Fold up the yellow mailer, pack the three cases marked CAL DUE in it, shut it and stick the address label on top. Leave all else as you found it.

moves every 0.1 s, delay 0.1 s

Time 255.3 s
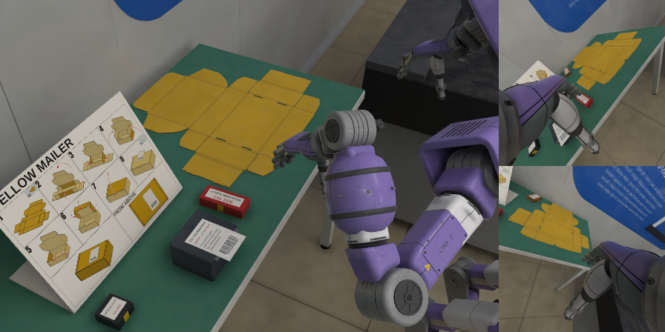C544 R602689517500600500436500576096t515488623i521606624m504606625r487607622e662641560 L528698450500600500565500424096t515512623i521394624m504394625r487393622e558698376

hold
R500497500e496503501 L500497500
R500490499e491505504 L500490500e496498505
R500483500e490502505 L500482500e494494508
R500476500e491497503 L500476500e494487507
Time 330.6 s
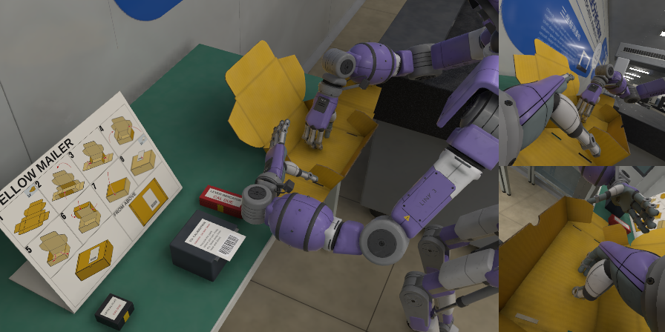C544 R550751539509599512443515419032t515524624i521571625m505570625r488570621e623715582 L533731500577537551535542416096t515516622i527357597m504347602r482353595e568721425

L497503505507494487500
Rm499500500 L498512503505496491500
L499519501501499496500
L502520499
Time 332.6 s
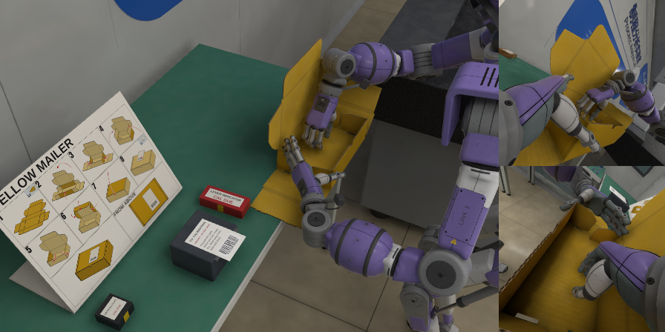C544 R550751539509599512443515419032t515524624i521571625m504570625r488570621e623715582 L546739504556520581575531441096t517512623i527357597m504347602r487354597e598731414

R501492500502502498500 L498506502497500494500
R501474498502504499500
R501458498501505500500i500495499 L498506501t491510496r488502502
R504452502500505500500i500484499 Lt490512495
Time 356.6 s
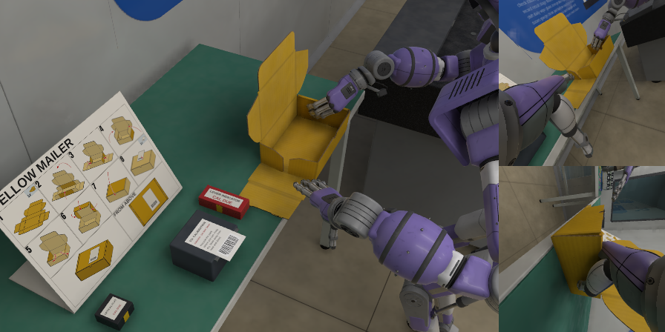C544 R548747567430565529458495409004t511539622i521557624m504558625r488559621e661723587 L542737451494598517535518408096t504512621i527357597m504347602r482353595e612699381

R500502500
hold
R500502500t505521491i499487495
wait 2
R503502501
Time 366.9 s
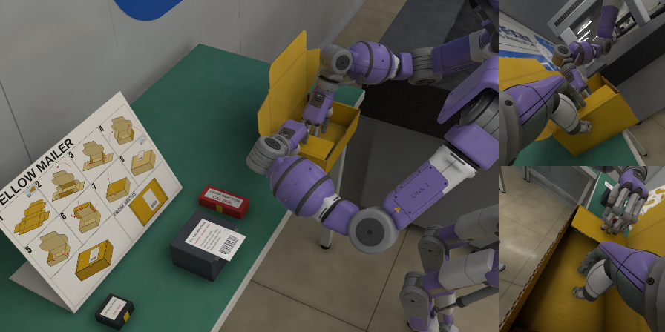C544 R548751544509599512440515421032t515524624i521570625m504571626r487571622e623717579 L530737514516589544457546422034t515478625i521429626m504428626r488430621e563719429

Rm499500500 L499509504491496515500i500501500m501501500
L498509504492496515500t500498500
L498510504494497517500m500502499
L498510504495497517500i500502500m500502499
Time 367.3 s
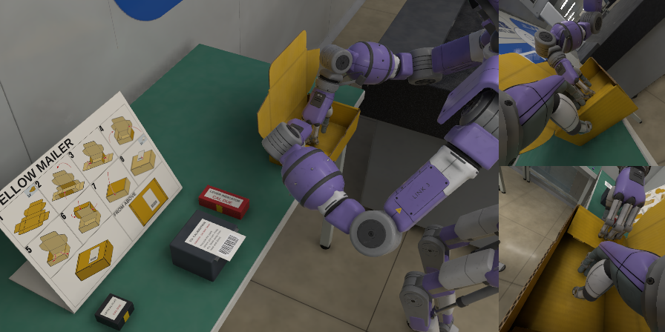C544 R548751544509599512440515421032t515524624i521570625m503571626r487571622e623717579 L529741516492594533454525415035t515478625i521427626m505428626r488430621e563718426

Ri501518501 L497510503496497517500i500503499
Rm500499500 L497510503497498517500t500497499
Rm501499500 L497509503497498514500i500504499
R501510500 L497507502497498511500t500497499i500503500
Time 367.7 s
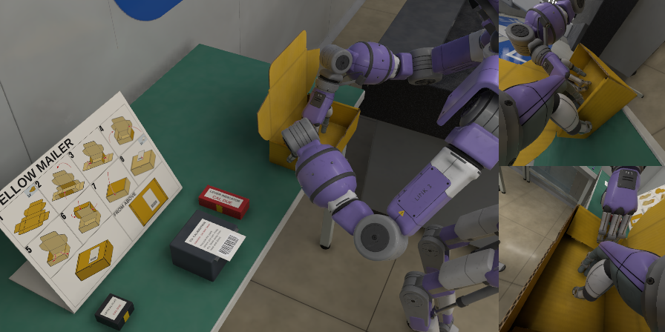C544 R548751544509599512440515421032t515524624i521570625m503571625r487571622e623717579 L528744517467591527452509413034t515478625i521429625m504430625r488430621e565719424

L497505501499499506500i500501500r500502501
L498503500500500502500t500493499i500502500m500501500r500504501
Lt500488498i500504499m500503499
Lt501486497i500506499
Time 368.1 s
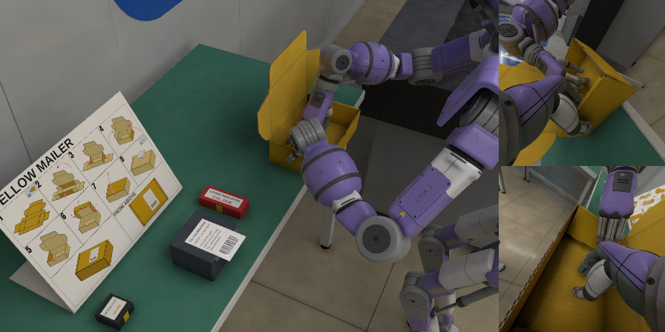C544 R548751544509599512440515421031t515524624i521570625m504570625r487571622e623717579 L528745517460588525453504412033t515477624i521429625m504430625r488432622e566719423

Lt500488498
Lt500490498
Lt500493499i500504500
Lt500494499i500503500
Rm499501500 L498502501500500501500t501489498i499506499m500501500
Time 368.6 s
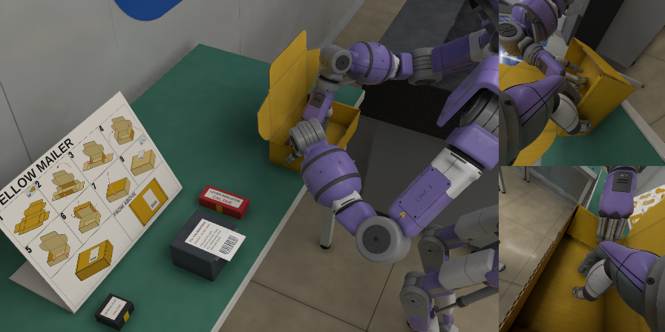C544 R548751544509599512440515421031t515524624i521570625m504570625r487571622e623717579 L527745517460588525453504412029t515476624i521430625m504432624r488434622e567719423

L497502500502500504500t502477493i499512496m500504499
L497503499504500508500t504465487i499519494m500508498
L496503499506500511500t503466486i499518494
Ri501519502 L496502499508501512500t502468486i500515495m500507498r500503500
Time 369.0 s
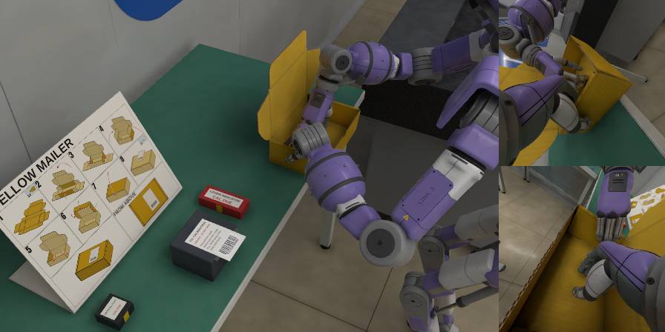C544 R548751544509599512440515421031t515524624i521570625m503570625r487571622e623717579 L526745516452583528453503412016t517469623i521437623m504438623r488434622e568720421

Rm501501500 L496502499508501514500t502469487i500516495r500504500
L494502499507500514500t501471488m500507498
L493502499506500511500i499518494
Rm500499500 L493502499505500508500m500507497
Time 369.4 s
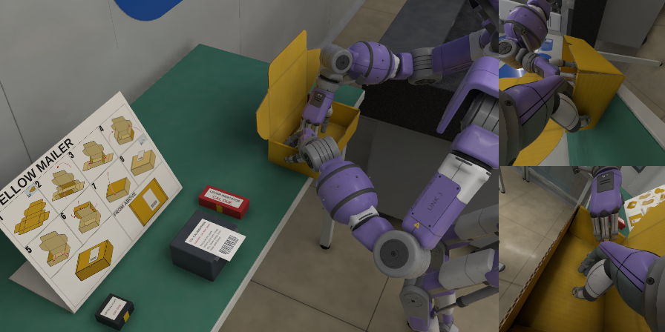C544 R548751544509599512440515421032t515524624i520571626m504571625r487571622e624717579 L525745516438569537451504413015t517466623i522435624m504438624r488437622e575721415

Ri502517501 L494502500502499505500
Lt501470487i499521493m500510496r500503500
Ri503516501
L496501500500500501500
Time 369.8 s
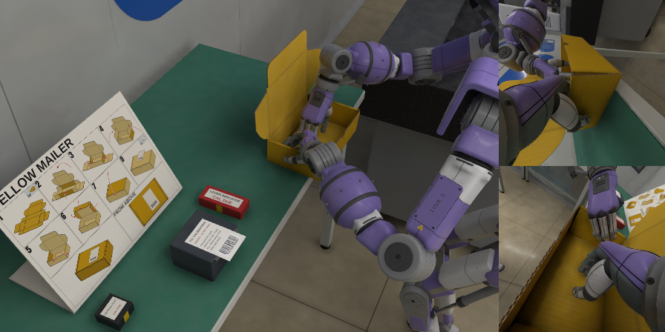C544 R548751544509599512440515421032t515524624i520572626m504570625r487571622e623717579 L525745516435565539451504413014t517466623i522436624m504438624r488439622e577722413

hold
Ri503515501 L495502500
L495502500501499500500t499470486
L496500499503499499500
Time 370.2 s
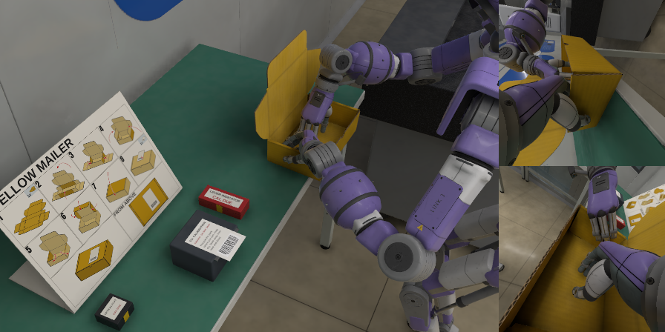C544 R548751544509599512440515422032t515524624i521572626m504570625r487571622e623717579 L525745516435565540451504413014t518466623i523436625m504439624r488440622e577721413

Ri503514501 L496499499505500497500
L497497498507500496500i497521492m501510495
L497496498506499497500r500504498
L497496499504499499500
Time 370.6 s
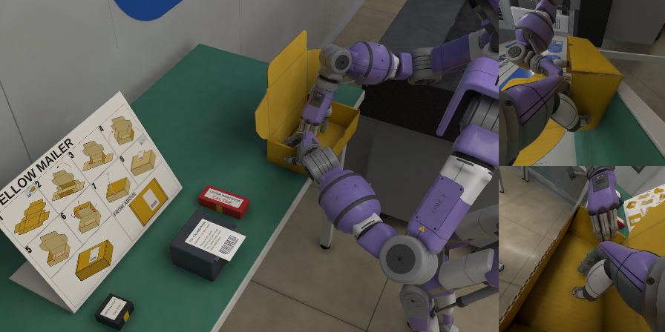C544 R548751544509599512440515422032t515524624i521572625m504570625r487571622e623717579 L525745516438565545451513414013t516466623i521437625m504438624r488439622e577721411

hold
Ri502513502 Li500519493m500511495r500505498
Ri502512502
hold
Ri502512501
Ri501511501 L500500500500500500500
hold
L499500500
Lt500470486m501511494
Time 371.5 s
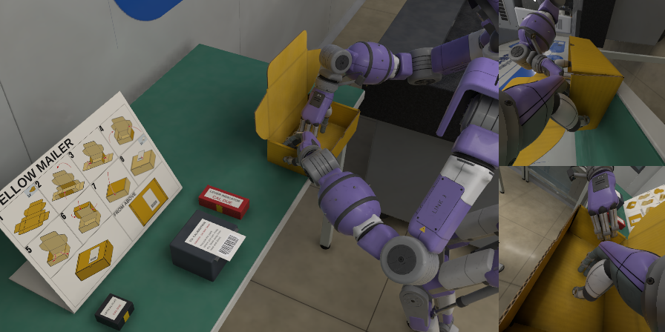C544 R548751544509599512440515421032t515524624i521572625m504570625r487571622e623717579 L525745515439565546451515414013t516466623i520437625m503439624r487440622e578720411

Ri502510501 Lt499477491i500514495m501509496r501504499
Lt500492498i500505499m500503499r500501500
Lt500501500i500499500m500499500r500499500
Ri501510502 Lt500501500i500499500m500499500r500498500
Ri501509502 Lt500501500i500498500m500498500r500498500
Lt500501500i500499500m500498500r500497500
Lt500505500i500496500m500496500r500494500
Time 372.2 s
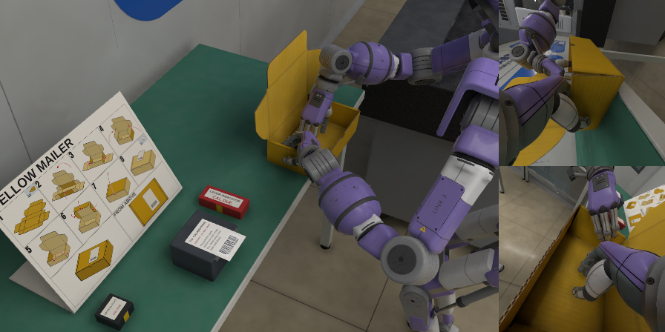C544 R548751544509599512440515421032t515524624i521572625m504570625r487571622e623717579 L525744516439564546452515414019t516469624i520434625m504436625r487438622e578720411

Ri502509502 Lt499507500i500496500m500495500r500493500
Lt499505500i501496500m500495500
Li501498500m500498501
Ri502509501 Lm500500501
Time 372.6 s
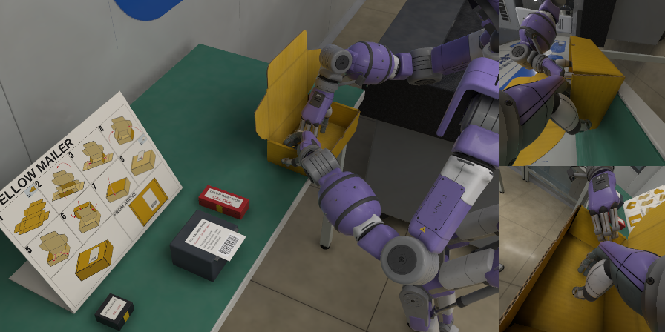C544 R548751544509599512440515421032t515524624i521571626m504570625r487571622e623717579 L525744515439564546452515414031t515475624i520428625m504431625r487431622e578720411

L497501501497501502500i501500500
Ri502508501 L495501501495501504500i501501500
L495502501494502505500
Ri501508501 L496504501494502504500i500503500
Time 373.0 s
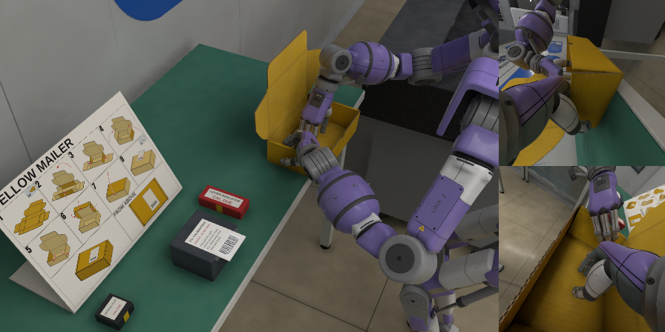C544 R548751544509599512440515421032t515524624i521571626m504570625r487571622e623717579 L524744516437564544450511414033t515476624i521426626m503430626r487431622e577720411

L497503500496501502500
Li500504499
L499501500
Ri502507501 Li500504499
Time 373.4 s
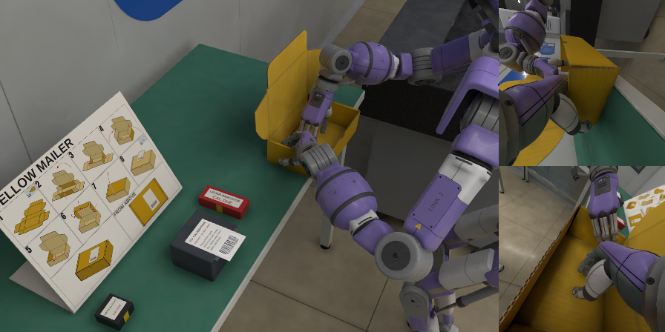C544 R548751544509599512440515421032t515524624i521571625m504570625r487571622e623717579 L523745516436564542448504414032t515476624i521427626m503430626r487431622e575720412

hold
Ri502507502 Lt500497500i499500500m500505499r500506500
Lt500496500i500499500
Lm501501500r500506500
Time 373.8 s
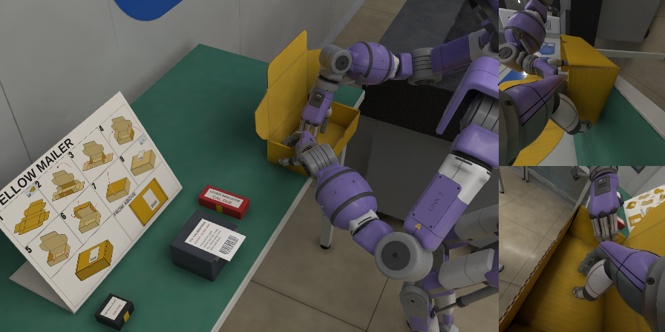C544 R548751544509599512440515421032t515524624i521571625m504570625r487571622e623717579 L523745516436564542448504414030t515474624i521427625m503432625r487434622e575720412

Lt500497500r500506499
Ri501507501 Lt500497500r500506500
Lr500501500
Lt500497500i500499500
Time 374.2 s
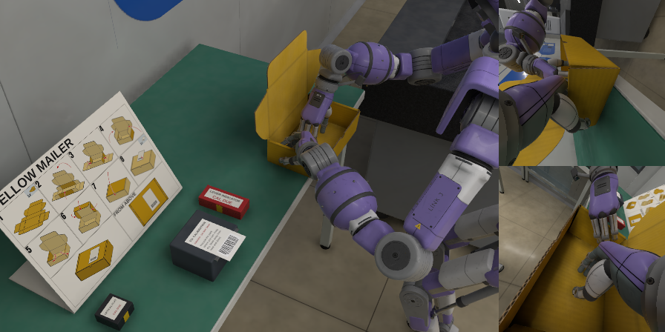C544 R548751544509599512440515421032t515524624i521571626m504570625r487571622e623717579 L523745516436564542448504414026t515470624i521426625m504431626r487438623e575720413

Lr501500499
Ri501506501 Lt500497500
hold
Ri501506502 Lt500498500
Lt500498500
Ri502506502 Lt500498500
Lt500498500
Lt500499499i500501500m500502499r500497499
